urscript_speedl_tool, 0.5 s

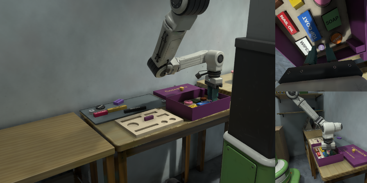R 397 494 1349, 0 100 -1, -32 1 95, 31. Base. Camera 535, -1 31 95, 100 2 0

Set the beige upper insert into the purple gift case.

speedl(in_tool([0.131, -0.028, -0.117, 0.01, 0.01, 0.49]), a=5)
rq_move(171)
set_base([0.000, 0.000, 0.000])
